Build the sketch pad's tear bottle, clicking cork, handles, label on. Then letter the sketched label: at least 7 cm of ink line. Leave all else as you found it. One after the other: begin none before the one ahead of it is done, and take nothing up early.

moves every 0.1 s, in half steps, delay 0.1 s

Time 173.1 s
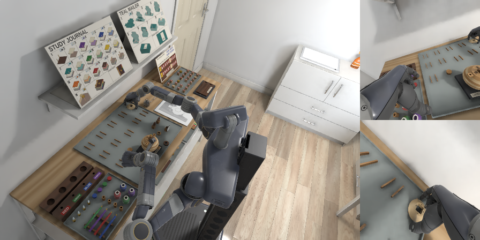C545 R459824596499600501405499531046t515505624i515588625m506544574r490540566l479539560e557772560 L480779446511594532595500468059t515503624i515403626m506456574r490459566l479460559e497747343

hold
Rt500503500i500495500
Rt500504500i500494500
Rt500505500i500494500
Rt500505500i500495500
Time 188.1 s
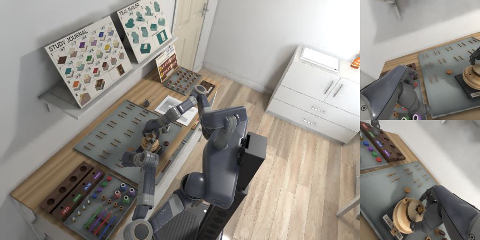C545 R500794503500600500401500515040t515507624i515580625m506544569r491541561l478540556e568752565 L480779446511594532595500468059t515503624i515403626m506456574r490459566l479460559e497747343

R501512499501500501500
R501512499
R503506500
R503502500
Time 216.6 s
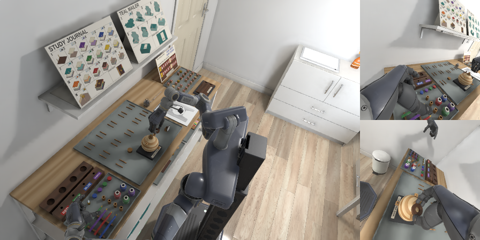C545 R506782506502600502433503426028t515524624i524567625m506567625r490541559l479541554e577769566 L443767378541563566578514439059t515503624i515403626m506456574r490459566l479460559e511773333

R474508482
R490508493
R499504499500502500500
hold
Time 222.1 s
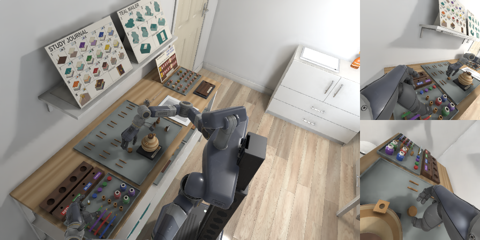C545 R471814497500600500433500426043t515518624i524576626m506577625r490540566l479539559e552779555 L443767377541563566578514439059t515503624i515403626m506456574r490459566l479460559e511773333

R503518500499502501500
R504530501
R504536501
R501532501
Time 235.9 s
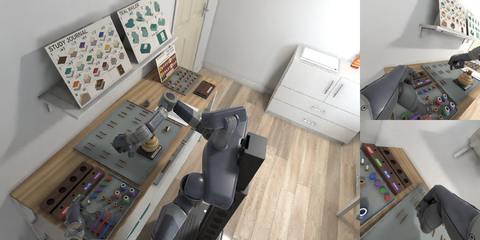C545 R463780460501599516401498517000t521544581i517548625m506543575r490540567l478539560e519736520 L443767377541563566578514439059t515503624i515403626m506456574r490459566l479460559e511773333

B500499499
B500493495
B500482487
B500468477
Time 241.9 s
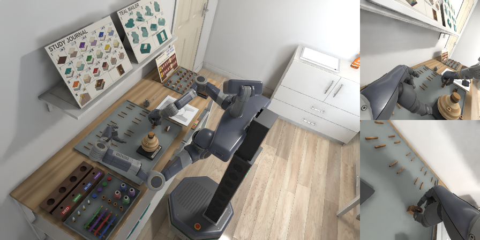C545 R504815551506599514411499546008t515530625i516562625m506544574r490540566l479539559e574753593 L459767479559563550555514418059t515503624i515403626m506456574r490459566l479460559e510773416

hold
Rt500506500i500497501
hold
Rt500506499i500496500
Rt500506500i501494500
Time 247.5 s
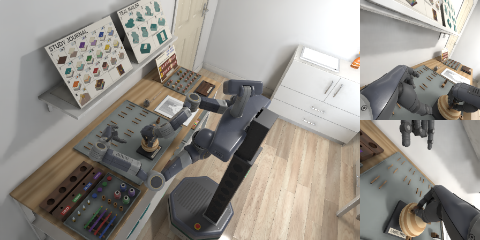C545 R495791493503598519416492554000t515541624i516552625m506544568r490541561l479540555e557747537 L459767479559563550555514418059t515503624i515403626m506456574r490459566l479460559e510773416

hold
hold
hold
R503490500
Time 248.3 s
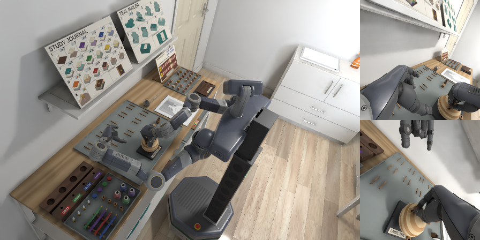C545 R495790493503598519416492554000t515541624i517552625m506544568r490541561l479540555e557747537 L459767479559563550555514418059t515503624i515403626m506456574r490459566l479460559e510773416

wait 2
R503500500
R501502501500500497500
R501502501
hold
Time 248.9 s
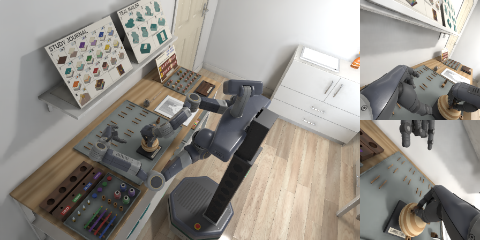C545 R495791493504598519416493554000t515541624i516552625m506544568r490541561l479540555e557747536 L459767479559563550555514418059t515503624i515403626m506456574r490459566l479460559e510773416

hold
R503502500
R504504501
R504506501
R501506501
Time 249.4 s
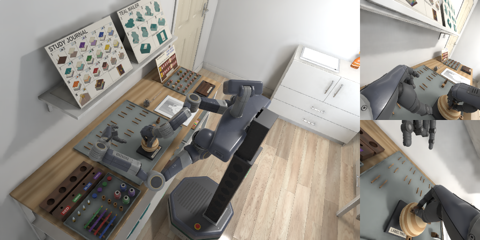C545 R495792493504598518416493554000t515541624i516552625m506544568r490541561l479540555e557747536 L459767479559563550555514418059t515503624i515403626m506456574r490459566l479460559e510773416

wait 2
R504498501
hold
R504500501t501506498
R503506500i501494498r500501499l500500499
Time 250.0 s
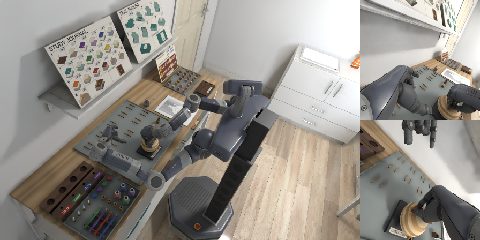C545 R495793493504598519416493554000t515541624i517552625m506544568r490541561l479540555e557748536 L459767479559563550555514418059t515503624i515403626m506456574r490459566l479460559e510773416

R503512500m500500499r500501498
R503516500t501506498
R504520501l501500499
R504524501m500500499
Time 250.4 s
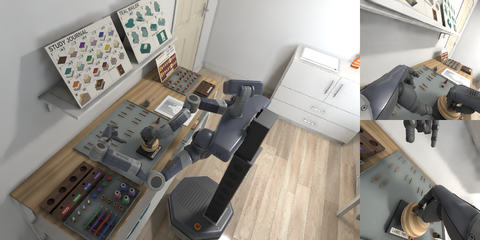C545 R495794493504598518416493554000t515542624i517552625m506544567r490542560l478540554e557749536 L459767479559563550555514418059t515503624i515403626m506456574r490459566l479460559e510773416

R503528503t501505499
R503528503
hold
hold
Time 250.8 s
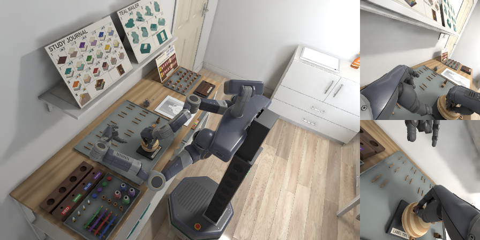C545 R495795492503598518416492554000t514542624i517552625m506544567r490542559l479540554e557750536 L460767479559563550555514418059t515503624i515403626m506456574r490459566l479460559e510773416

hold
R504512504
R504498504e500490497
R503492503
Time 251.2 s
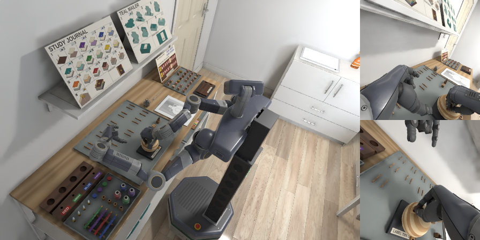C545 R495795493503598518416493554000t514542624i517552625m506544566r490542559l479540554e557750536 L460767479559563550555514418059t515503624i515403626m506456574r490459566l479460559e510773416

R503486503
Rt501506498
R504492501t501504499i501496499
Rm500500501
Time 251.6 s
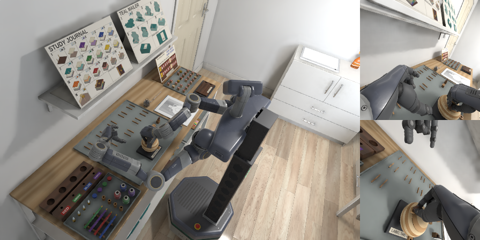C545 R495793493504598518416493554000t515541624i517552625m506544566r490542559l479540554e557747537 L459767479559563550555514418059t515503624i515403626m506456574r490459566l479460559e510773416

Rr500500501l500500501
R503498500i500496499
R503502500t500501500i500499500r500500501l501500500
R503506500t500499500i500501500m500500499r500500499l500500499
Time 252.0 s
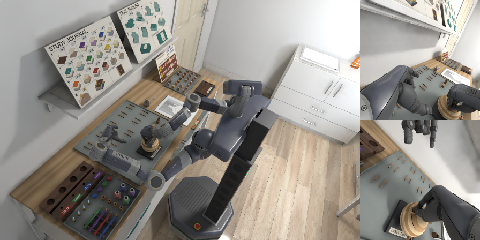C545 R495793493504598518416493554000t515541624i517553626m506544567r490541560l478540555e557747537 L459767479559563550555514418059t515503624i515403626m506456574r490459566l479460559e510773416

Rt500498500i500502500
Rt500497500i500504500
R504496501t500497499i499506500
R504490501t500491499i498514499m500500504r500500502l501499502
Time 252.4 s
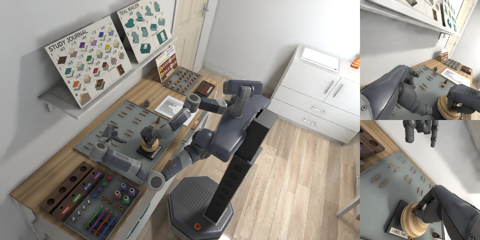C545 R495794493504598518416493554000t514537625i517552626m506544566r490541559l478540554e557748537 L459767479559563550555514418059t515503624i515403626m506456574r490459566l479460559e510773416

R504480501t501492499i498514499m500500506r500499505l501499504
R503474500t501495500i499508498m500500506
R503470500i500503500m500500502r500499504l500500504
R503472500m500500502r500500502l500500502
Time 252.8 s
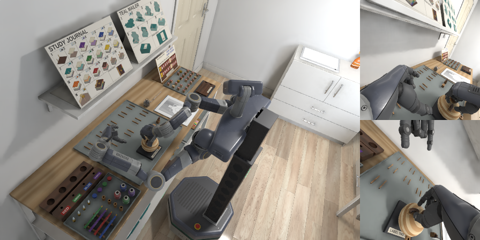C545 R495789493504598518416493554009t515530624i515564625m506544572r490540564l479539557e557746536 L459767479559563550555514418059t515503624i515403626m506456574r490459566l479460559e510773416

R504480501r500500502l500500502
R504492501
Rm500500501
hold
hold
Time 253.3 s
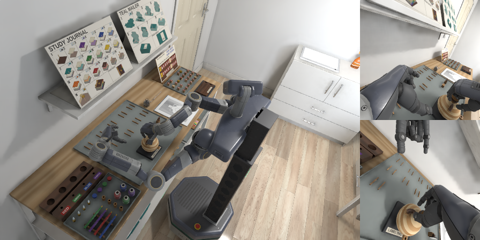C545 R495786493504598518416493554008t515530624i516564626m506543574r490540566l479539560e557744536 L459767479559563550555514418059t515503624i515403626m506456574r490459566l479460559e510773416

hold
R503482503
R505466510
R510464531
R516470557e500478559
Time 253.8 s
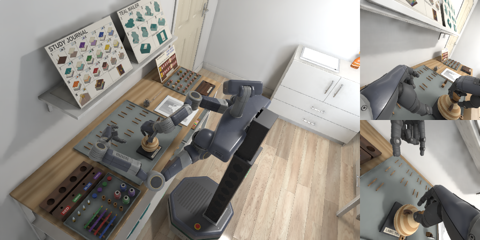C545 R496782494504598518416493554008t515530624i516564626m506543574r490540566l479539560e557743536 L459767479559563550555514418059t515503624i515403626m506456574r490459566l479460559e510773416

R520484582499498499500
R524500596497498497500
R524518599497498497500
R524528596499498499500e518516597
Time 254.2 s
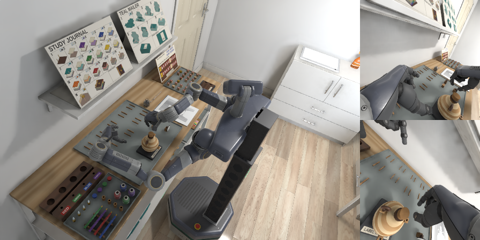C545 R500780513505598517416495553008t515530624i516564626m506543574r490540566l479539560e558741555 L459767479559563550555514418059t515503624i515403626m506456574r490459566l479460559e510773416

R522538592499498499500e525518592
R521546591499498499500e530526589
R522550592499498499500e537528587
R523550591499498499500e541528580
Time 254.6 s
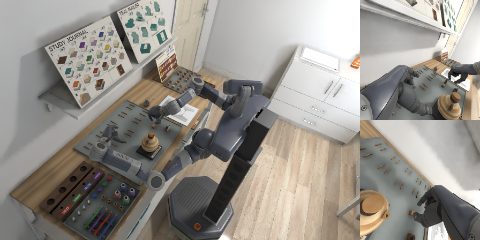C545 R504789533505599516415496552008t515530624i516564626m506543574r490540566l479539560e564745576 L459767479559563550555514418059t515503624i515403626m506456574r490459566l479460559e510773416

R522548589499498499500e548526578
R522548589499498499500
R522548587499498499500
R520544580499498499500
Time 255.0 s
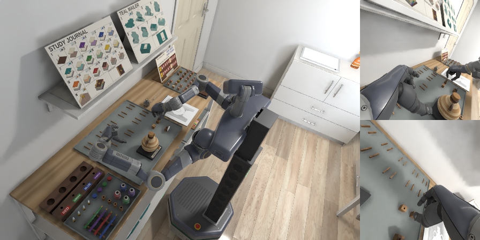C545 R508800553506599515414498550008t515530624i516564626m506543574r490540566l479539560e574751594 L459767479559563550555514418059t515503624i515403626m506456574r490459566l479460559e510773416

R515532562e542516540
R511520539500498500500e527508524
R505508518e512504511
R503502505
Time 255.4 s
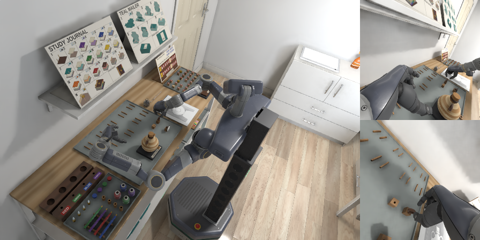C545 R511807564506599514413498549008t515530624i516564626m506543574r490540566l479539560e584755603 L459767479559563550555514418059t515503624i515403626m506456574r490459566l479460559e510773416

hold
hold
R503510500
R503524500
R503530500
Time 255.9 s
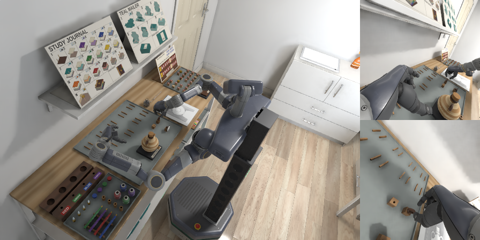C545 R511808565506599514413498549008t515530624i516564626m506543574r490540566l479539560e584756603 L459767479559563550555514418059t515503624i515403626m506456574r490459566l479460559e510773416

R503526500
R503522500
R504518501
hold
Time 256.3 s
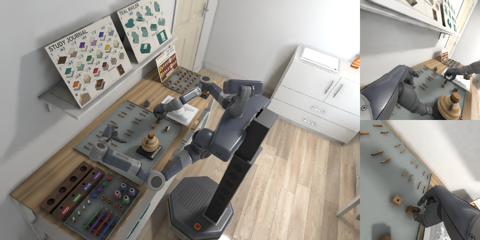C545 R511814564506599514413498549008t515530624i516564626m506543574r490540566l479539560e584760603 L459767479559563550555514418059t515503624i515403626m506456574r490459566l479460559e510773416

R503502500
hold
hold
Rt500504500i500495500
Rt500505500i500494500
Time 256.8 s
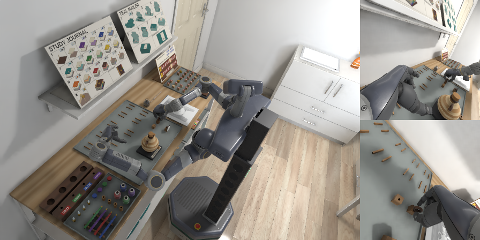C545 R511815564506599514413498549008t515530624i516564626m506543574r490540566l479539560e584760603 L459767479559563550555514418059t515503624i515403626m506456574r490459566l479460559e510773416

Ri500494500
Rt500504500i501494500
Rt500504500i501494500
Rt500504500i501494500
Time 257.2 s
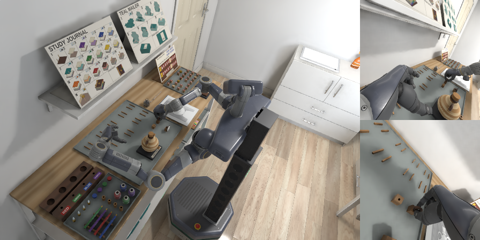C545 R511815564506599514413498549000t515536624i516557626m506543574r490540566l479539560e584760603 L459767479559563550555514418059t515503624i515403626m506456574r490459566l479460559e510773416

Rt500504500i501495499
Rt499504500i500497499
Rt500505500
Rt500503499i500496499
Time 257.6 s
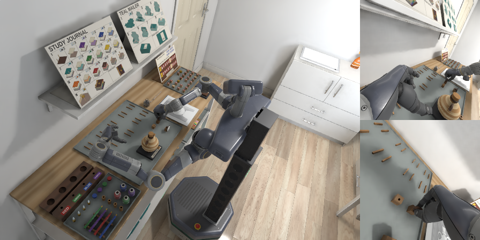C545 R511815564506599514413498549000t515539625i517552626m506543574r490540566l479539560e584760603 L459767479559563550555514418059t515503624i515403626m506456574r490459566l479460559e510773416

Rt501503498i501494498m500500497r500500498l500500498
Rt500503498i501492498r500500497l501500497
Rt500505498i501494498m500500497
R503496500m500500497r500500497l501501498
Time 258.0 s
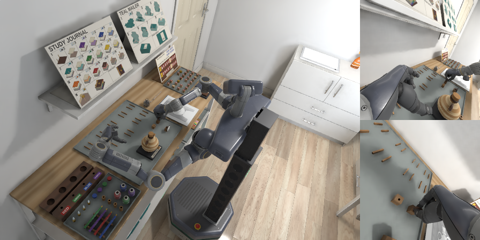C545 R511815565506599514413498549000t515539624i517551625m506543572r490540564l479539558e584760603 L459767479559563550555514418059t515503624i515403626m506456574r490459566l479460559e510773416

R503490500r500501498l500501498e496490496
R503480500501500499500m500500498r500501498e496480499
R502468491
R500458479500502497500
